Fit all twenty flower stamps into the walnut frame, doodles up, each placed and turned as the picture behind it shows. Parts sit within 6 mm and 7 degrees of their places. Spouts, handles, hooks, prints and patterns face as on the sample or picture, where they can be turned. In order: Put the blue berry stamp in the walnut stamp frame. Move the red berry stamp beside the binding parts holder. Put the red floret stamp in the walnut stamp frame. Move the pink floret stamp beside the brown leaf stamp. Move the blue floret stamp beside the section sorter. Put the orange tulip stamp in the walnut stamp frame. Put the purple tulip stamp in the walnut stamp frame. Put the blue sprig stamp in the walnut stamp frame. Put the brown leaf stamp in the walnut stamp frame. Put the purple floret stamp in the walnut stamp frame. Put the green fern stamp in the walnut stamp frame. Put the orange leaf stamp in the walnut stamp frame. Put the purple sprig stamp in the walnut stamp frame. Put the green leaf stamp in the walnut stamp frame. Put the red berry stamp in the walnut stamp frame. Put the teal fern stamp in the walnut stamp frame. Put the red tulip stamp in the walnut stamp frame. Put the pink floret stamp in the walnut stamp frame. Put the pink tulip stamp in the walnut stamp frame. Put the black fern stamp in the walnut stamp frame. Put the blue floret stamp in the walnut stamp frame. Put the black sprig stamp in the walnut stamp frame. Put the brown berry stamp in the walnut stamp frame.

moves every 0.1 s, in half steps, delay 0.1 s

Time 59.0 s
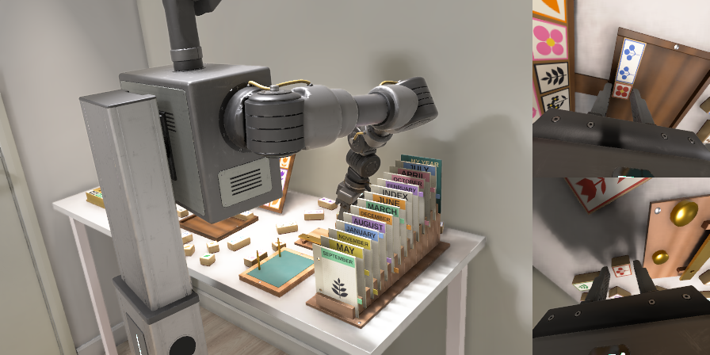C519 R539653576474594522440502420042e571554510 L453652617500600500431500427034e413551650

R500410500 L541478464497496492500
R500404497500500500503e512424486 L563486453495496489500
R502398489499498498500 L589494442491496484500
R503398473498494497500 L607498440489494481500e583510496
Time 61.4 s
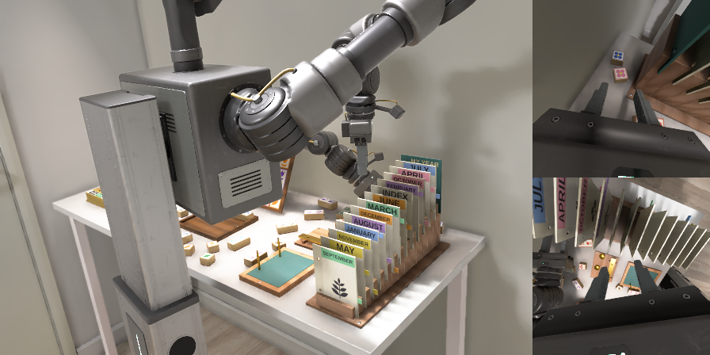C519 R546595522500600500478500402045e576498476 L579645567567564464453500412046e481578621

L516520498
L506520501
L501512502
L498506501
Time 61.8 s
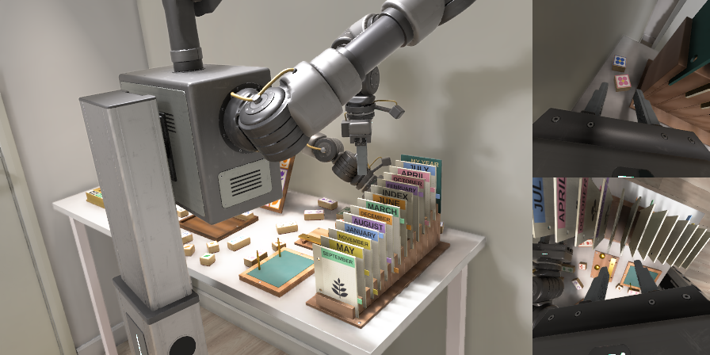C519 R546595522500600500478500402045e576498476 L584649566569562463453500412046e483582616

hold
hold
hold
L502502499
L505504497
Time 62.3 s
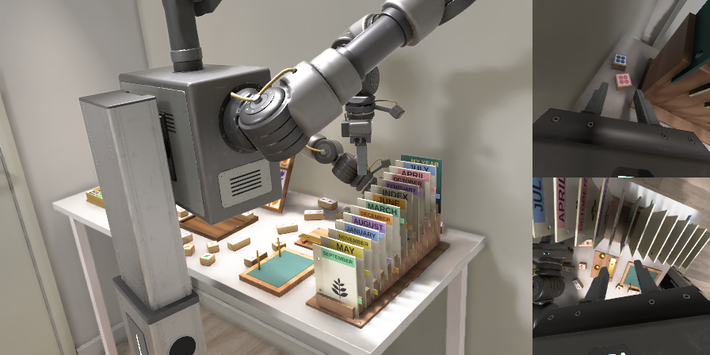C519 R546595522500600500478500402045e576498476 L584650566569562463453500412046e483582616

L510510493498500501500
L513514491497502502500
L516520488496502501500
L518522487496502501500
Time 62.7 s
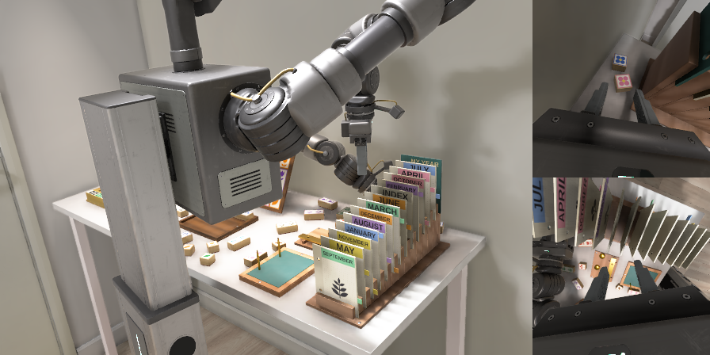C519 R546595522500600500478500402045e576498476 L585651565569562463453499412046e485583614

L515520487497500502500
L513514491497500502500
L510510493
L505506497500500500476
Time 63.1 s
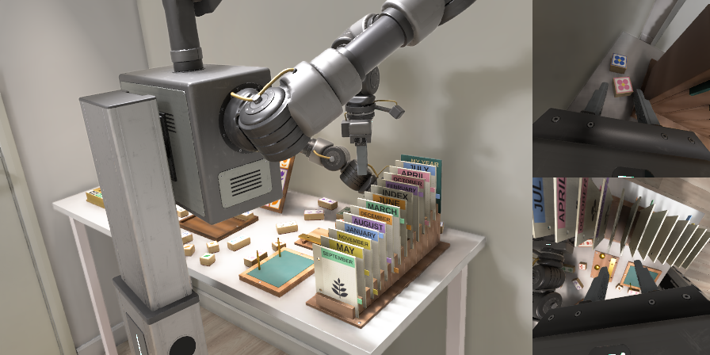C519 R546595522500600500478500402045e576498476 L589655563568562460453496412046e488585609

L502502499500500500500
hold
L498500501
hold
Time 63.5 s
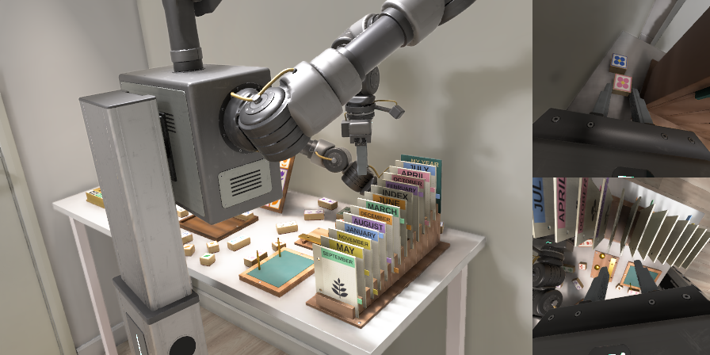C519 R546595522500600500478500402045e576498476 L589656562567562460452495412030e488586608

hold
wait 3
L496498501
L492494503
L487486506
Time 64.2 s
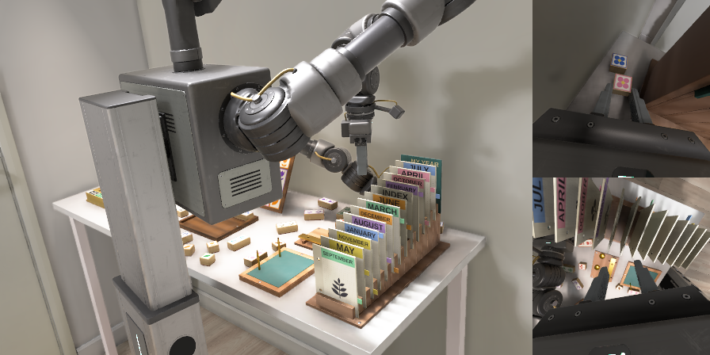C519 R546595522500600500478500402045e576498476 L589656562568562460452495412030e488586608

L484478512
L476472514
L473466517
L470450514500502500500
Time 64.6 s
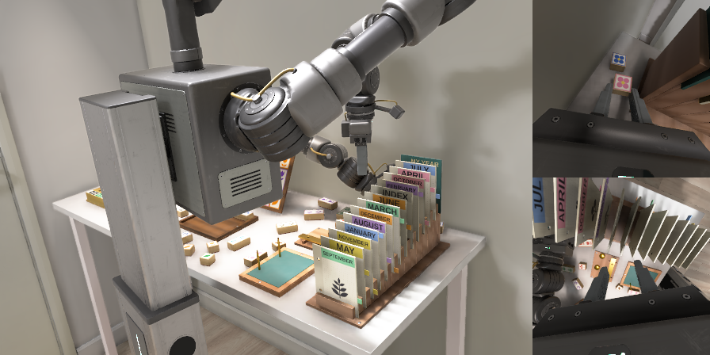C519 R546595522500600500478500402045e576498476 L586652564567562460453495412030e485584613

L464434511500504500500
L446432514500506500500
L422440518500508500500
L396450522500512500500e423460574
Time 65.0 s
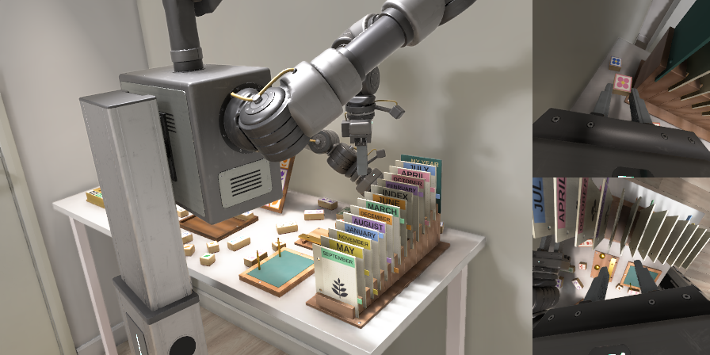C519 R546595522500600500478500402045e576498476 L578641567567562459451496413030e479577623

L377456523502514499500e408462574
L366470518502514499500e401470567
L364482515500514500500
L363496511500514500500
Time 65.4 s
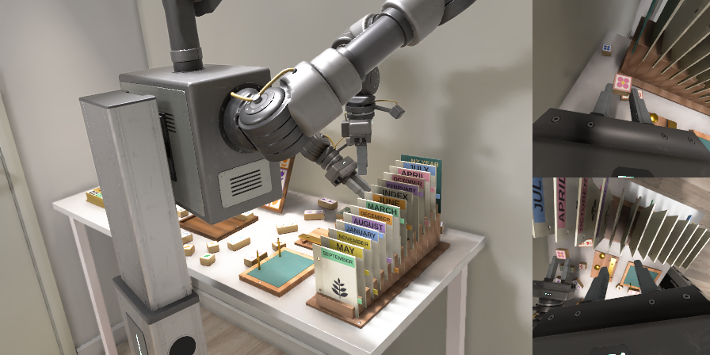C519 R546595522500600500478500402045e576498476 L555632571564562455444497417030e462570637

L363510506501516502500
L359524501502516499500
L361530497502516499500
L361540493500514500500
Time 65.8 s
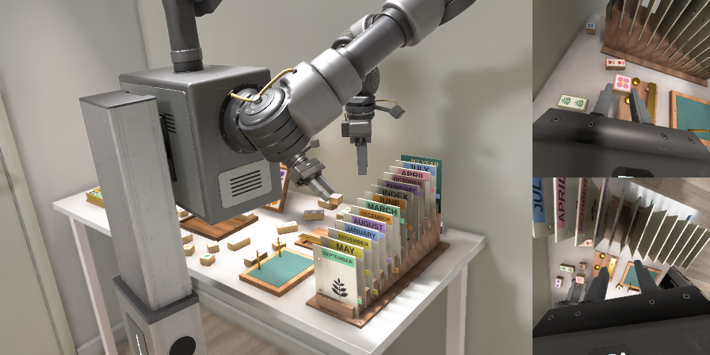C519 R546595522500600500478500402045e576498476 L528633573560563450436498423030e440569645

L365542490500514500500e394510506
L368544486499514498500e398510498
L375542483500514497500
L394542482502512499500
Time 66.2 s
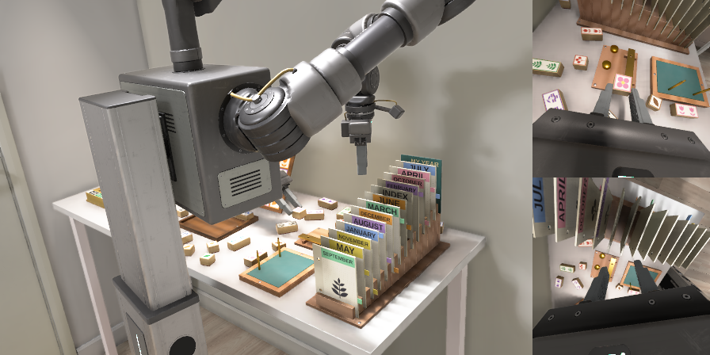C519 R546595522500600500478500402045e576498476 L501641571555562444429499429030e418572647

R500500500 L416540485500508500500
L443538489500506500500
L465536493
L485532496500502500500
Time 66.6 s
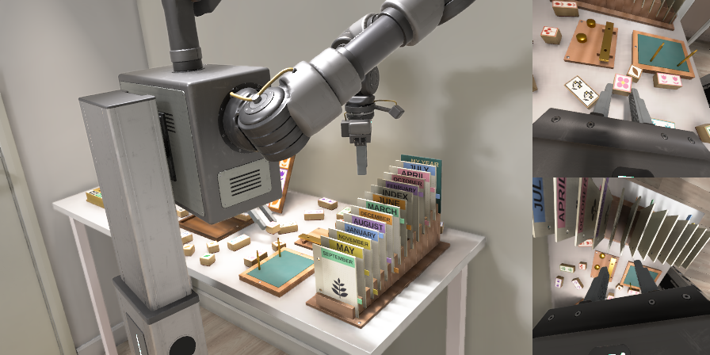C519 R546595522500600500478500402045e576498476 L483649568552562441425500434030e405574645

L494528499
L500522500
L500518500
hold
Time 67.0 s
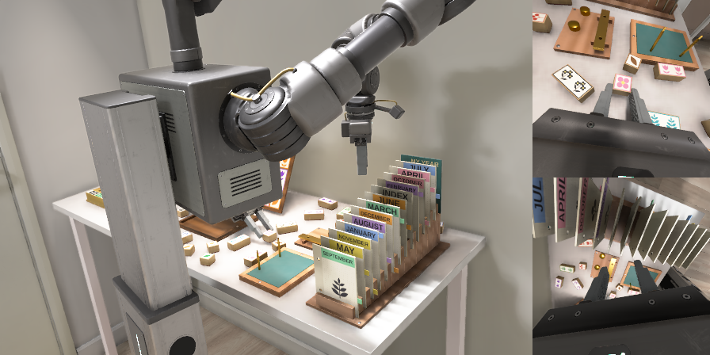C519 R546595522500600500478500402045e576498476 L481655568551562441424500434030e405577644

L500504500500500500512
hold
L500500500
hold
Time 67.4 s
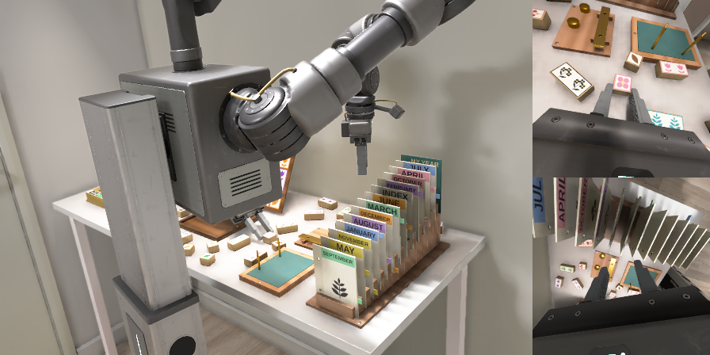C519 R546595522500600500478500402045e576498476 L481656568551562441424500434042e405578643

hold
hold
hold
L500478500
L502456499
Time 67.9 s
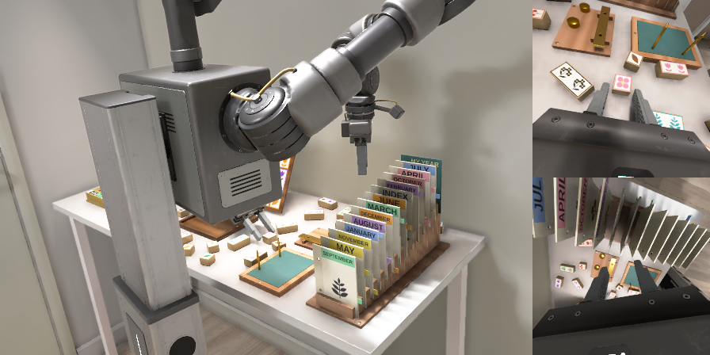C519 R546595522500600500478500402045e576498476 L481656568551562441424500434042e405578643

L513448494e507474510
L527452486
L550460474
L577470467
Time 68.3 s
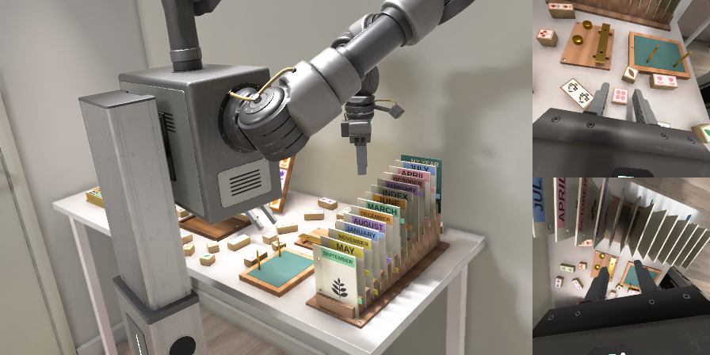C519 R546595522500600500478500402045e576498476 L486645566551562441425500434042e409574645

L604482461500494500500
L623490460500488500500e627528489
L633492463500484500500e633524480
L636490470502484499500e626514475
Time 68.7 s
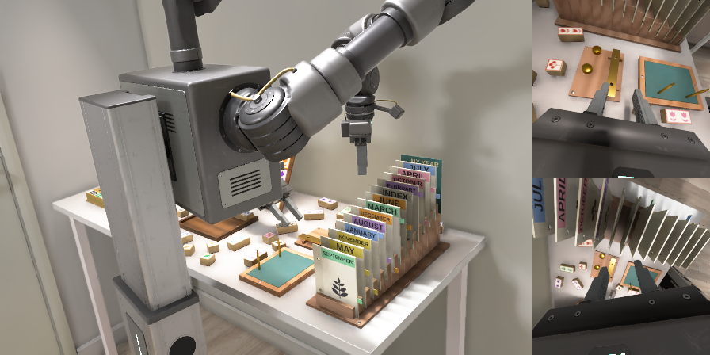C519 R546595522500600500478500402045e576498476 L509643558555562444429500430042e433579643

L638490481499484496500e613512469
L638492491500484493500
L638492505500484490500
L637492514500484490500
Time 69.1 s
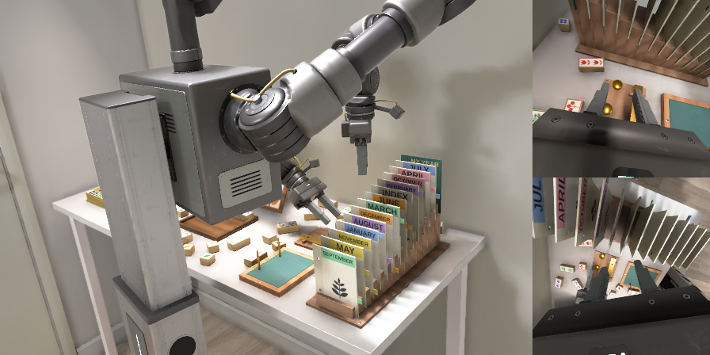C519 R546595522500600500478500402045e576498476 L533641555562560449436502423042e450581639

L637492524500484490500
L635494532500484490500
L630496543500484490500
L619500548499486488500
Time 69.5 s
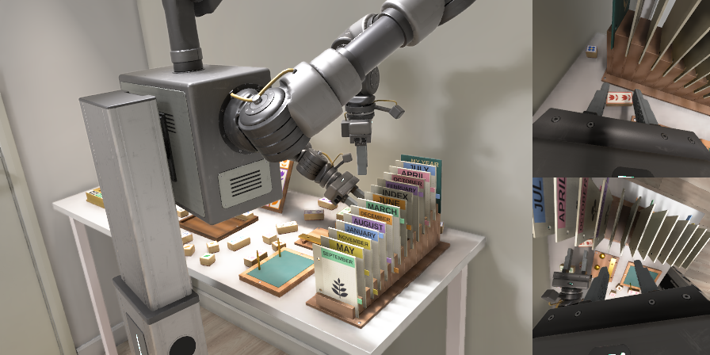C519 R546595522500600500478500402045e576498476 L564639561571555457445506416042e467582629

L599506547499490488500e541504468
L578514541499494491500
L557522529498496490500
L544530513495498486500
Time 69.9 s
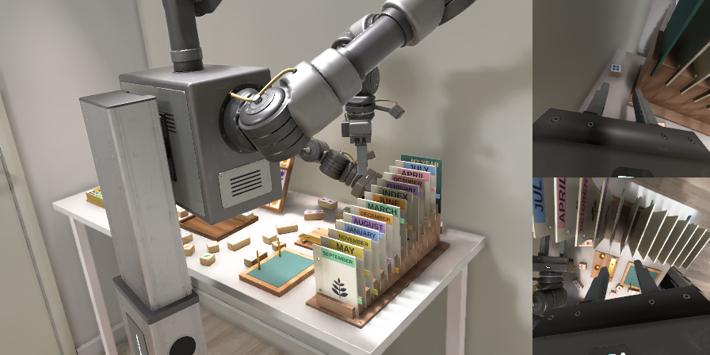C519 R546595522500600500478500402045e576498476 L580641568576550460450508414042e474583624

L543540492492500486500
L548544478492504486500
L548540471494504487500
L540532474495504489500
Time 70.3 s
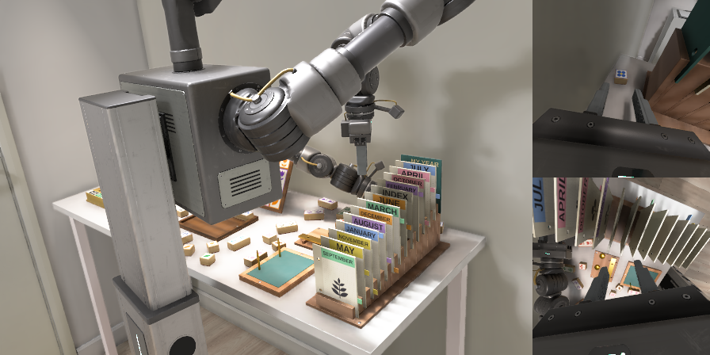C519 R546595522500600500478500402045e576498476 L590650565580540456449508414042e480593611

L531522481497504492500
L521514488498506497500
L511506495499504498500
hold
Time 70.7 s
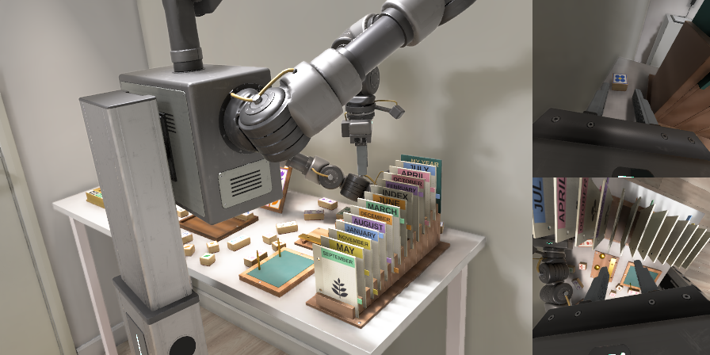C519 R546595522500600500478500402045e576498476 L595653562580537453447508416042e484596604

hold
L499500498
hold
hold
L500500500
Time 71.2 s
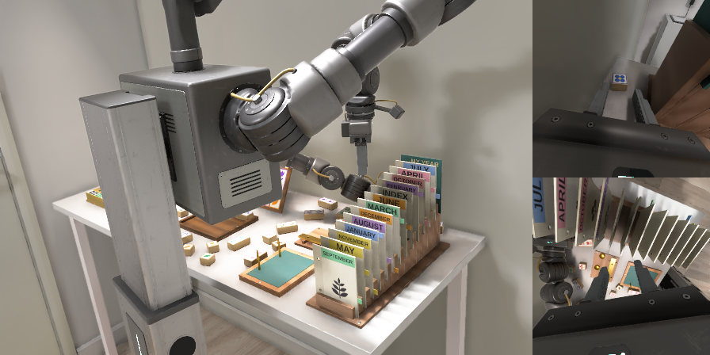C519 R546595522500600500478500402045e576498476 L595653562580536453446508416042e484596603

L503502498
L508502497
L509504496
L511504495
L510504493
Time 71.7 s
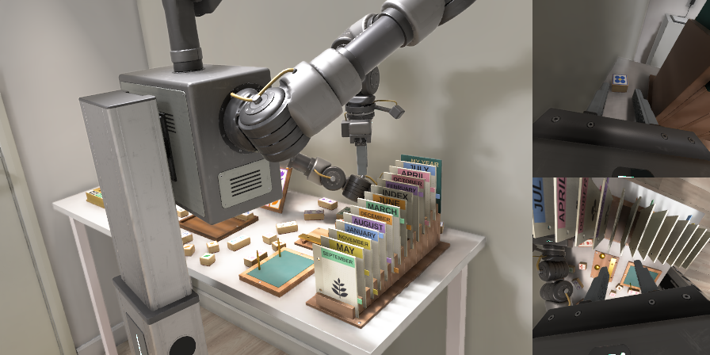C519 R546595522500600500478500402045e576498476 L596653562580536453447508416042e486596602

L510504493
L510504493
L510504493
L511504495498498501500
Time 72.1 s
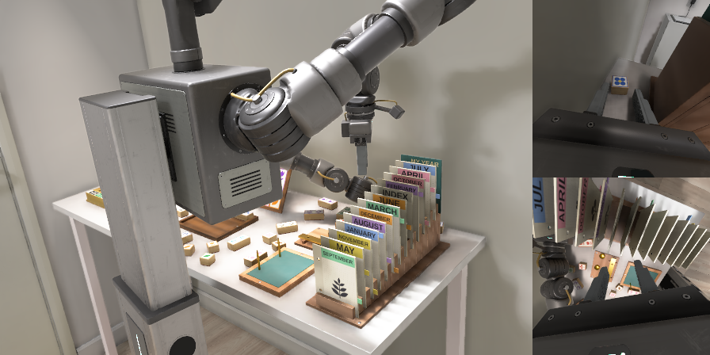C519 R546595522500600500478500402045e576498476 L598654560580536453446508416042e488596598

L509504496
L510504493
L509504496500500500480
hold
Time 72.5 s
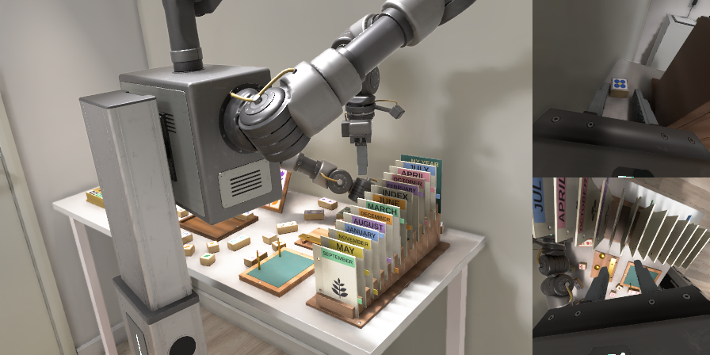C519 R546595522500600500478500402045e576498476 L601655559580536453447507415042e490597594

hold
L498500501
hold
hold
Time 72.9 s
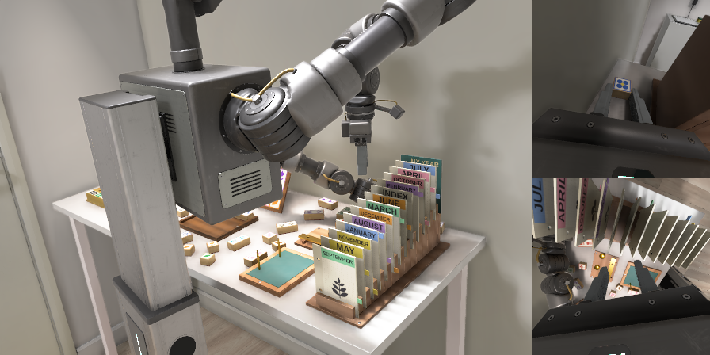C519 R546595522500600500478500402045e576498476 L601656559580536453447507415030e490597594

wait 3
L497498502
L491496504
L484492509
L479490512
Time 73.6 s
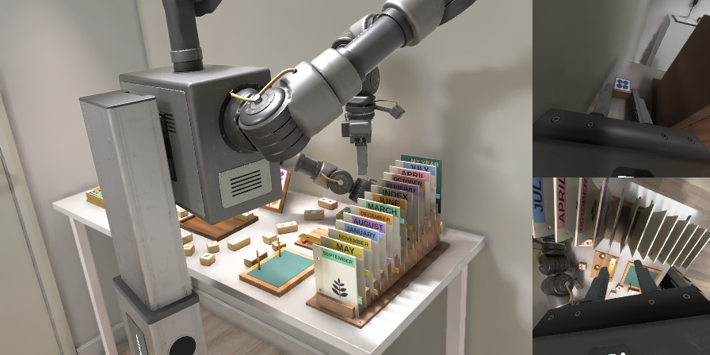C519 R546595522500600500478500402045e576498476 L600655559580537453447507415030e489597595

L471486518499498498500
L462484519500496500500
L456486521500492503500
L451488525497486507500
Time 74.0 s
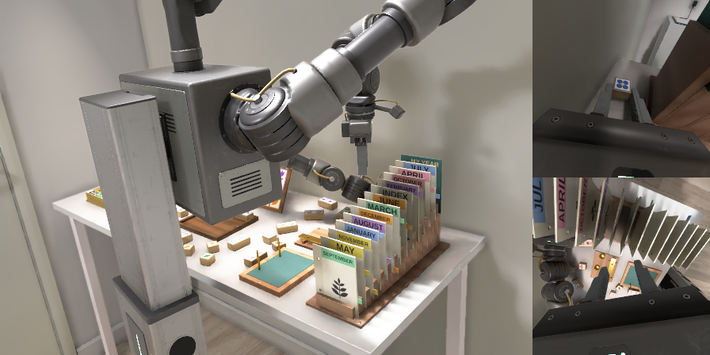C519 R546595522500600500478500402045e576498476 L595653562581536454449507415030e484596604

L444494528497480510500
L436498530497478510500
L436506528496480508500
L446512524493484505500
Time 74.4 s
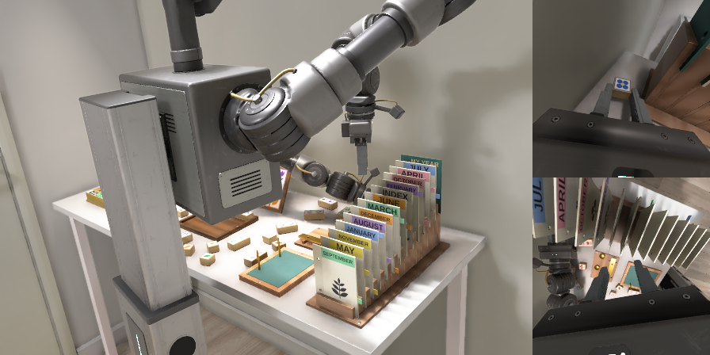C519 R546595522500600500478500402045e576498476 L584652568584541464459504409030e473597615

L460516516495490503500
L474516511498494501500
L486514505
L496510501500498500511
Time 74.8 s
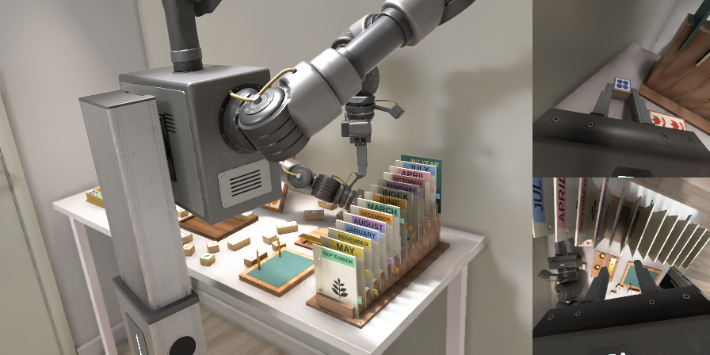C519 R546595522500600500478500402045e576498476 L575654572586542470467500406030e464599620

L501502502
L500498500
hold
hold
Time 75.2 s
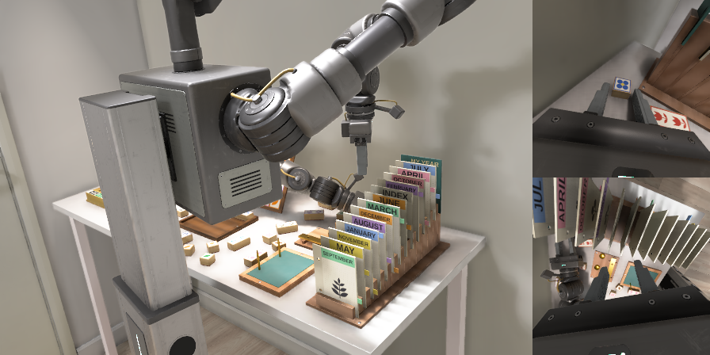C519 R546595522500600500478500402045e576498476 L575655572586542471468500405041e464600620

hold
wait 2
L500482500
L500462500
L500444500
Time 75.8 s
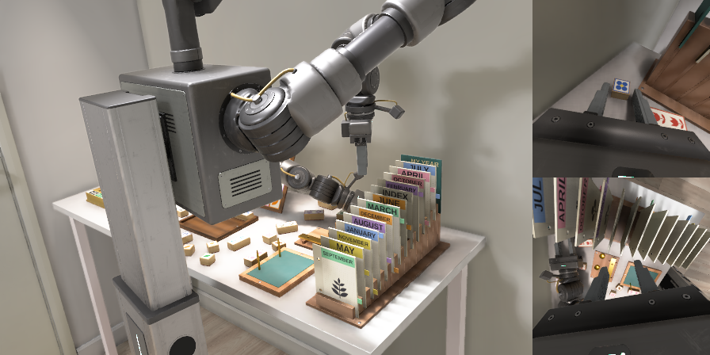C519 R546595522500600500478500402045e576498476 L575652572586542471468500405041e464598621

L497438500
L490436497501500502500
L481442494502500506503
L463454489503500515500
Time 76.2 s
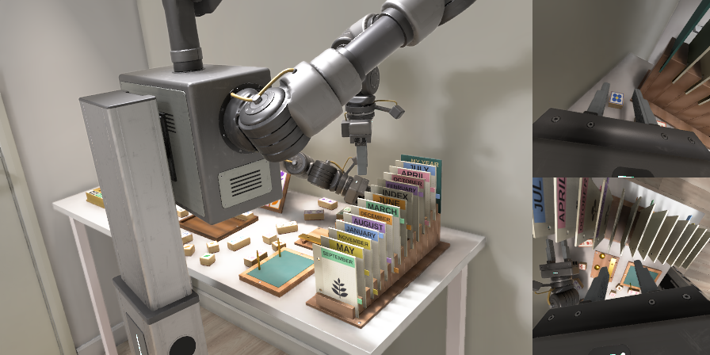C519 R546595522500600500478500402045e576498476 L573640571585543471468500405042e463592626

L446466482503500522500
L428476477505498531500
L416486471508496539500
L408490470509496545500e538426512
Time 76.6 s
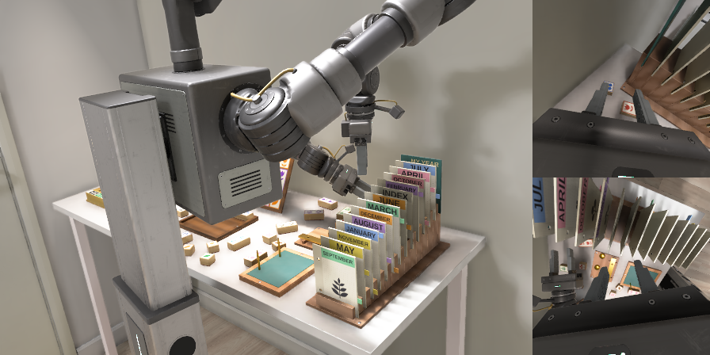C519 R546595522500600500478500402045e576498476 L562635568578557473469497405044e462585631

L408496470511496546500e557418501
L409498471512496548500e575414484
L407500472513496550500e582416471
L407498472513494550500e588416455
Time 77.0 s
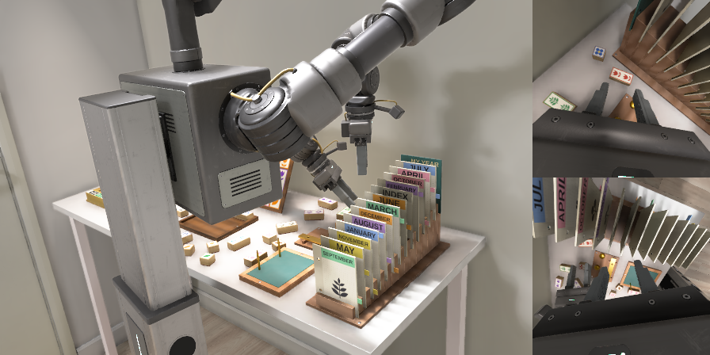C519 R546595522500600500478500402045e576498476 L543633562557579480473495404044e471571631

L406498474515494548500e585420447
L404496472515494548500e584410436
L407496472515494548500e579398432
L408494474514494544500e571398423
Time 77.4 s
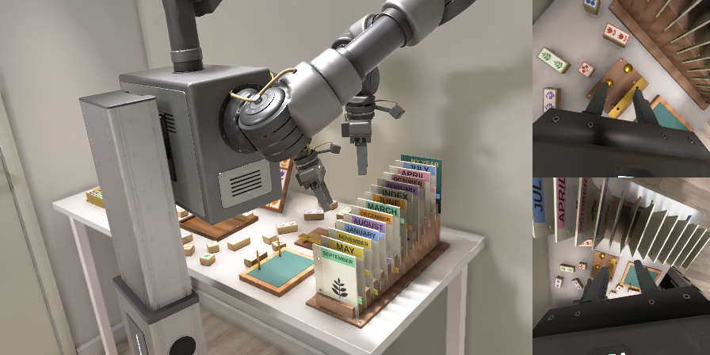C519 R546595522500600500478500402045e576498476 L525633557530595489478496403044e487555622

L411492475513494540500e557412425
L423492478511494534500e542440438
L440492484508494526500e528466456
L458494488505496518500
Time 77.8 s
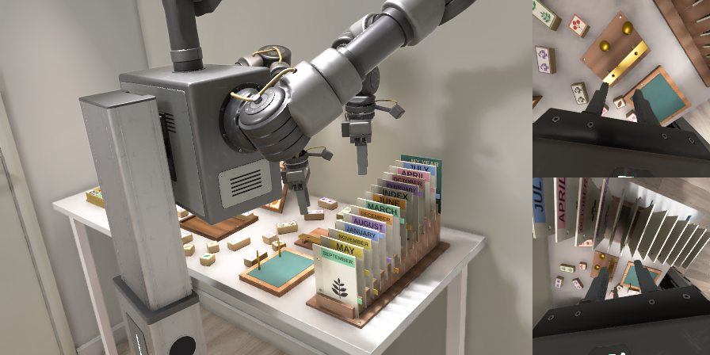C519 R546595522500600500478500402045e576498476 L509631552507600498482499402044e498538609

L474496491504498512500
L487496495
hold
hold
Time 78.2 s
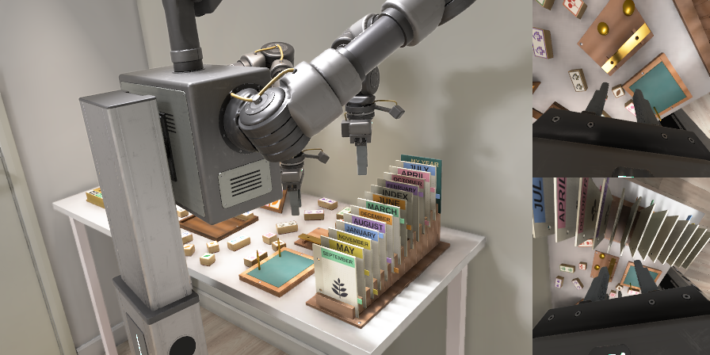C519 R546595522500600500478500402045e576498476 L504630551500600500484501401044e501535605

hold
L500502500
hold
R500502500e502496506 Le501502502
Re504492509 Le501500502
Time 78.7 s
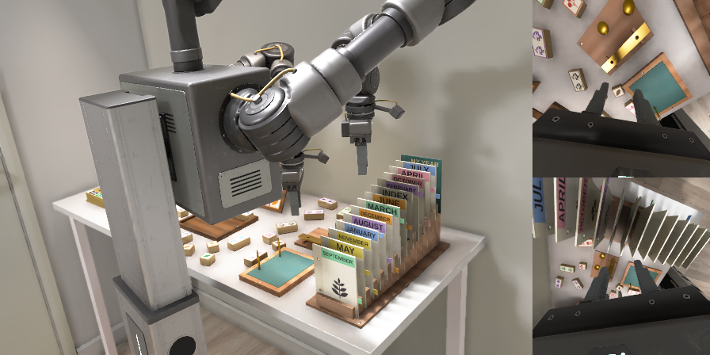C519 R546595522500600500478500402045e576498476 L504630551500600500484500401044e501536605

Re506492513 L500502500e503498500
Re509492513 Le502498499
Re510490515 Le502498499
Re512490516 Le502496499
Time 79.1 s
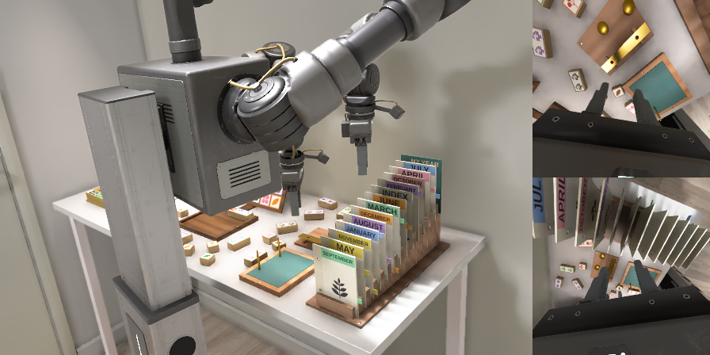C519 R546595522500600500478500402045e577496478 L504630551500600500484500401044e501535605

Re510492518 Le500496500
Re510492518 L500500500e500496500
Re509492516 Le499494498
Re510492515 Le499494498
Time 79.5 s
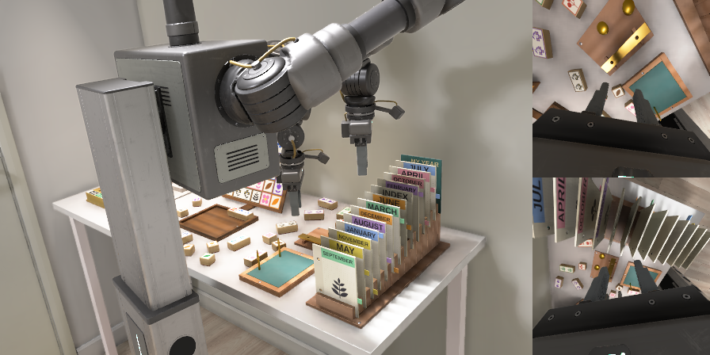C519 R546595522500600500478500402045e579494482 L504630551500600500484500401044e502534604

Re509492516 Le497494500
R500498500e508492514 Le497494500
Re505494511 L500498500e497494500
Re505494507 Le497496500
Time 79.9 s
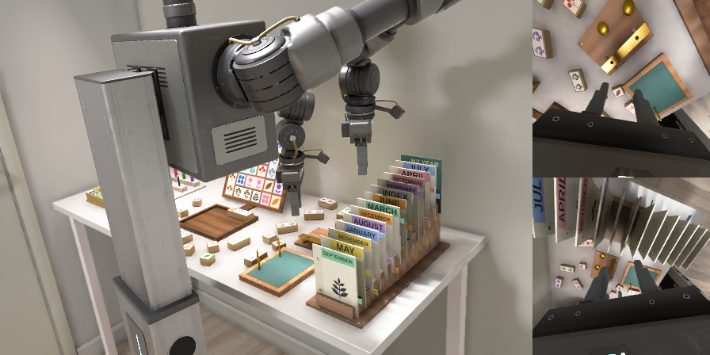C519 R546595522500600500478500402045e581492485 L504630551500600500484500401044e501533604

hold
hold
hold
hold
hold
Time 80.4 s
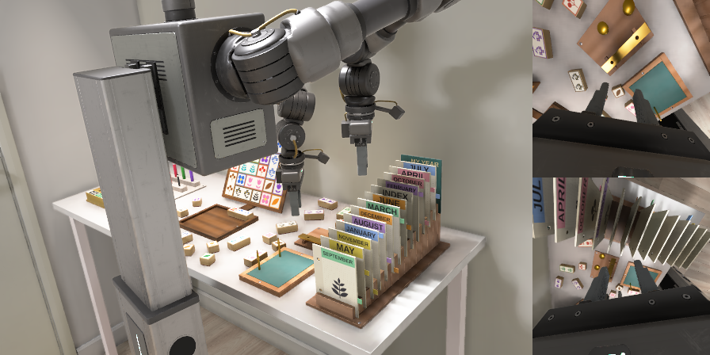C519 R546595522500600500478500402045e581492485 L504630551500600500484500401044e501533604

hold
B498500497
B491500488
R499498498 B482500475
L497496492 B473501463
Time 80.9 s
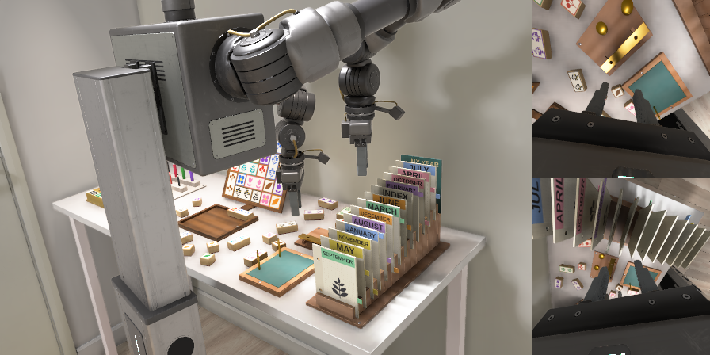C519 R545596519500600499476499403045e578492478 L504631549500600500482500402044e502533600

R494496489 L496496491 B465502452
B458502444
B452503437
B448503431
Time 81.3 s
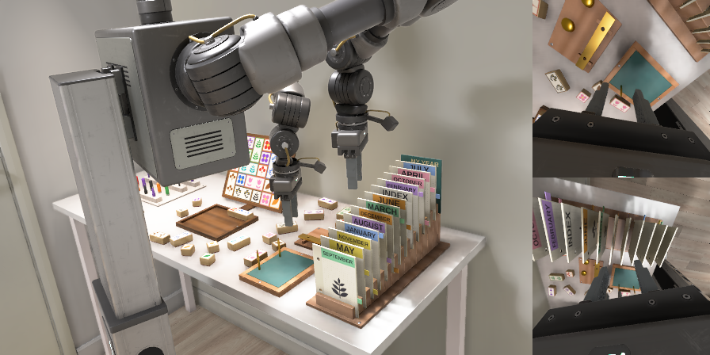C519 R534595494500600500461500408045e558492446 L498630529500600500467500406044e504533579

B445504427
L498498499 B444504425
B443504424
B446504428
